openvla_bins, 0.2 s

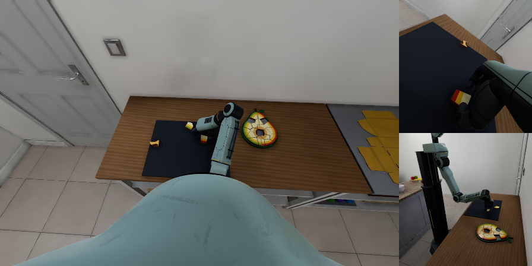R 25 25 883, 0 55 83, -97 -20 13, 24, tips 23 27 128, 23 86 131, 8 52 89, -13 49 80. Base. Camera 1632, 0 -55 -83

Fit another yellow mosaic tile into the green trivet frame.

128 130 131 128 128 128 52 128 128 128 128 128 128 128 128 128 128 128 128 128 128 128
